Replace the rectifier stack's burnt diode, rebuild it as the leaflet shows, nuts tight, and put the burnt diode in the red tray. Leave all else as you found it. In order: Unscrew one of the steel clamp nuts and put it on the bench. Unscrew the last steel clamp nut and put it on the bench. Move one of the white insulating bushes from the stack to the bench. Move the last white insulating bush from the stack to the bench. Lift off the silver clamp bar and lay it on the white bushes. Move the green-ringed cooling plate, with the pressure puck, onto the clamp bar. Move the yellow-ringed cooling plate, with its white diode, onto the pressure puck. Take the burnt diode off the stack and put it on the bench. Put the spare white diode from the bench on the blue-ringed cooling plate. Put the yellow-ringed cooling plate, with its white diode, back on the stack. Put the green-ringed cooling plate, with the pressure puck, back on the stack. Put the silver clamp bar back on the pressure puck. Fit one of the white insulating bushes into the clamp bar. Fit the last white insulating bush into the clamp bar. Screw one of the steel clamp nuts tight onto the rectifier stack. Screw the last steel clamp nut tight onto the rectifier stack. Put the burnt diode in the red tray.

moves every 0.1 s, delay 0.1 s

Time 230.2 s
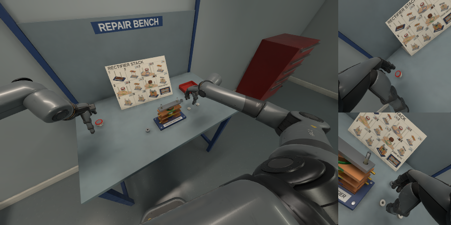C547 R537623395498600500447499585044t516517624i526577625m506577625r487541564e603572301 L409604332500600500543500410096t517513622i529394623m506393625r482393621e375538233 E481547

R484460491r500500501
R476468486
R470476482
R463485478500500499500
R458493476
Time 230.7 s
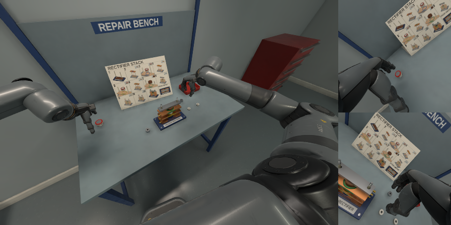C547 R527603389498600500447499585045t516516624i526577625m506577625r487540566e603566303 L409604332500600500543500410096t517513622i529394623m506393625r482393621e375538233 E481547

R456498475e485507513
R458500476
R465501479499500499500
R474503484
R484508491
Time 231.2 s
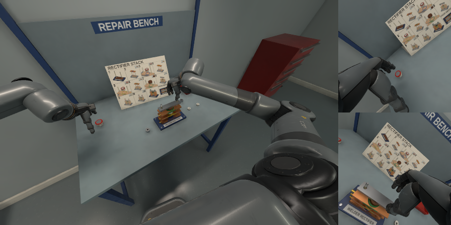C547 R505601376500600500447500585045t516516624i526577625m506577625r487540566e595570310 L409604332500600500543500410096t517513622i529394623m506393625r482393621e375538233 E481547

R491513495
R497510498
hold
hold
hold
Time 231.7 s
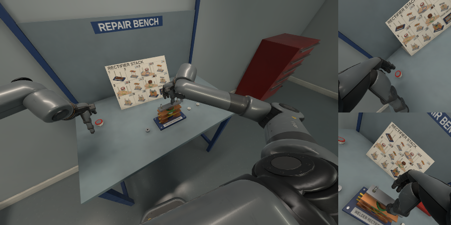C547 R500606373500600500447500585045t516516624i526577625m506577625r487540566e593573311 L409604332500600500543500410096t517513622i529394623m506393625r482393621e375538233 E481547

hold
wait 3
R501510500t500504500i500496500m500497500
R501520500t500506500i499494500m500495500
R501524500i499494500m500495500
R501521501501500500500t500505500i499494500m500495500
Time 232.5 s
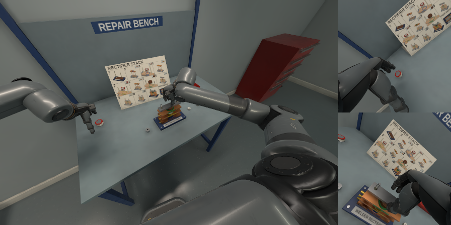C547 R501611374500600500447500585036t516520624i526572625m506573625r487540566e593574310 L409604332500600500543500410096t517513622i529394623m506393625r482393621e375538233 E481547

R500513500t500505500i499493500m500495500
Rt500505500i499493500m500495500
Rt501500500i500499500m500495500
Rt501506498i500495498m500498499
R500501500t502515497i499492498m500495498r500500498
Rt502522494i499488497m500492497r500500497
Rt502523494i499488497m500491497r500500497
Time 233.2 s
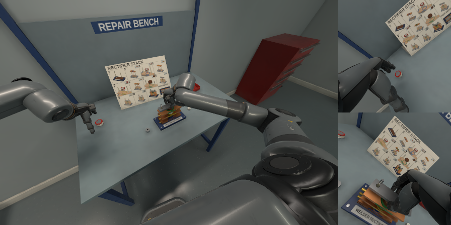C547 R501615374500600501447500585028t516523624i525567625m506568625r487540566e593577309 L409604332500600500543500410096t517513622i529394623m506393625r482393621e375538233 E481547

Ri499487496m500490496r500500497
Rt503522494r500500497
Rr500500497
Rr500500497
R501501499
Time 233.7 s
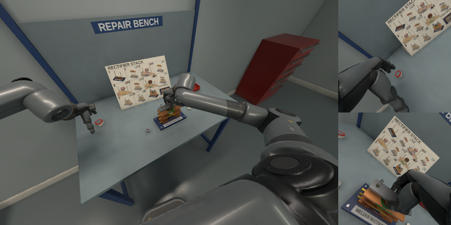C547 R501615374500600500447500585027t516524624i525567625m506567624r487541560e593577309 L409604332500600500543500410096t517513622i529394623m506393625r482393621e375538233 E481547

Rr500501497
hold
hold
R500498500r500501499
R500493500
R500482500
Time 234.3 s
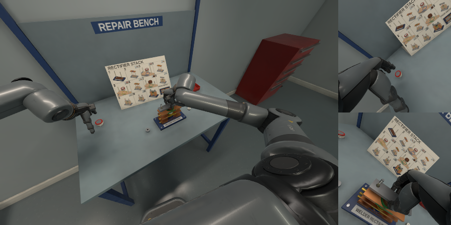C547 R501615374500600500447500585027t516524624i525567625m506567624r487542557e593577309 L409604332500600500543500410096t517513622i529394623m506393625r482393621e375538233 E481547

R500471499
R501468499
R503472500
R509481505
R517491510
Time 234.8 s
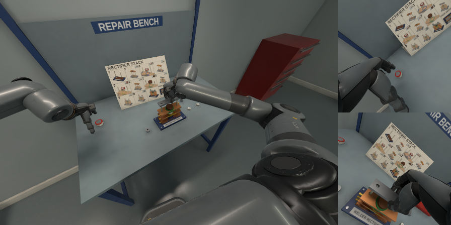C547 R501604374500600500447500585027t516524624i525567625m506567624r486542556e593572310 L409604332500600500543500410096t517513622i529394623m506393625r482393621e375538233 E481547

R530497517e515488491
R539498523e519484488
R545498526e517486488
R547498527e515489488
R548498528e512489490
